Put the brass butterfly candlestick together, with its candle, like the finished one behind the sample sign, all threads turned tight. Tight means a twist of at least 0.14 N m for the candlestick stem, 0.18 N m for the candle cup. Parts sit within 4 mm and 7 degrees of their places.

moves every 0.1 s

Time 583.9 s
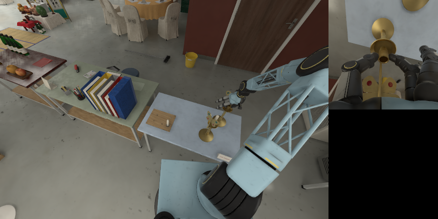C554 R644718421499598518402496519024t500476675i530602673m500523678r470605672e633561336

R499499500499545508500t500499500i500503498m500499500r500503498
Rm500500499
R500500499500489498500t500499500m500501500r500502499
R500501499500463494500t500499500m500501500r500506496
R500501500500454492500t500499500m500502500r500506496
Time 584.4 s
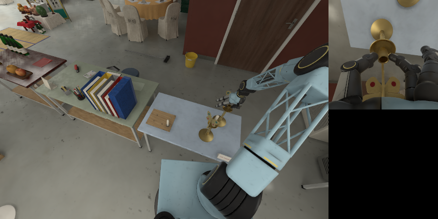C554 R644718421499599517401496516027t500474675i530605670m500525678r470606672e631560337

R500500500500453492500t500497500m500503500
R500500500500454492500t500498500r500501499
R500500499500454492500t500499500i500520487m500499500r500519485
R500500500501454493500t500509498i500516489m500485496r500518486
R500500500501475496500t500519494i500506496m500471489r500513490
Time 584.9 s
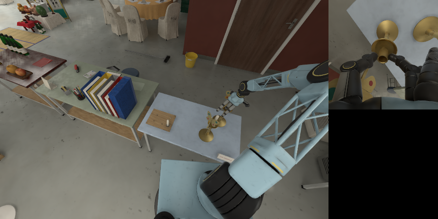C554 R644718421499598517423510437025t500474675i530620661m500522677r470617664e642565329

R500500500500512502500t500499501i500505496m500501501r500510492
R499500501500537506500t500507498i500505496m500488496r500506495
R500500500500546508500t500514494i500504497m500476490r500502498
R501500499500547508500t500516494i500496503m500474489r500495504
R501499500500546508500t500514495i500491507m500478492r500491507
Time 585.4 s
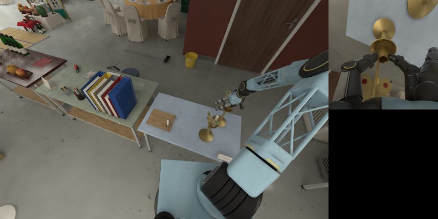C554 R643718421499598518400499501022t500476674i530617663m500521677r470618663e635562334

R500499500499546508500t500506498i500497502m500489496r500498502
R500499499499546508500t500499501i500505496m500499500r500505496
R500499499500525504500t500498501m500500499
R499499500500489498500m500500499
R500500500500463494500t500498500m500500499
